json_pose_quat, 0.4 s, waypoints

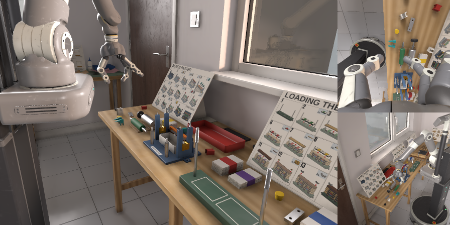R 241 476 234, 4 1 -100, 97 26 4, 53, tips 0 -40 176, 30 125 157, 0 37 178, -30 125 157. Base. Camera 236 -723 463, 21 92 -32, 98 -22 2
{"arm": {"position": [0.241, 0.476, 0.234], "rotation": [0.014, 0.609, 0.793, 0.017], "gripper": 0.053, "thumb": [0.000, -0.040, 0.176], "index": [0.030, 0.125, 0.157], "middle": [0.000, 0.037, 0.178], "ring": [-0.030, 0.125, 0.157]}, "base": [0.000, 0.000, 0.000]}

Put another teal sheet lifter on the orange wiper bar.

{"arm": {"position": [0.240, 0.476, 0.075], "rotation": [0.013, 0.609, 0.793, 0.017], "gripper": 0.054, "ring": [-0.030, 0.124, 0.157]}}
